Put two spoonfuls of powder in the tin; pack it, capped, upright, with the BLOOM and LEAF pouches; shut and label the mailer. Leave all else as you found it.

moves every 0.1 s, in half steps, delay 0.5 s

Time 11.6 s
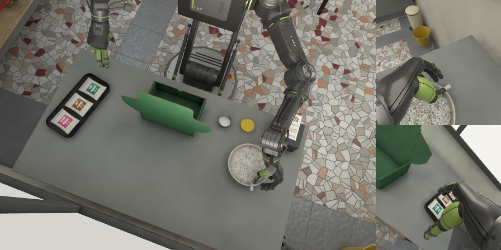C573 R434740399500600500482500402096t515488623i524605624m506606625r490540566l479539560e408718489 L578762272457584468415473544022t515472624i523435625m506435625r490460566l479461560e613725367

hold
hold
L501498502t500494500i500504500m500504500
hold
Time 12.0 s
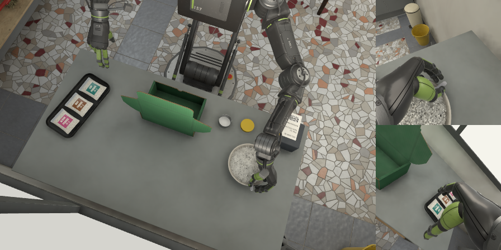C573 R434740399500600500482500402096t515488623i524605624m506606625r490540566l479539560e408718489 L575769271457584468414473543014t515467623i523437625m506437625r490460565l479461558e609727366

Li500505500m500504500
Lt500495500i500505500m500505500
Lt500495500i500505500
Li500505500m500505500
Lt500500499i500501500m500505500
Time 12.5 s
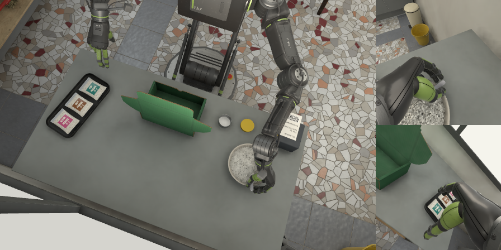C573 R434740399500600500482500402096t515488623i524605624m506606625r490540566l479539560e408718489 L574770270457584468414473544018t515469625i524437625m506437625r490460566l479461560e608728366

Lm500505500
Lt500497499i500502499m500500499
Lt500491498i499504499m500500499r500500499l500500499
Lm500500499r500500497l500500497
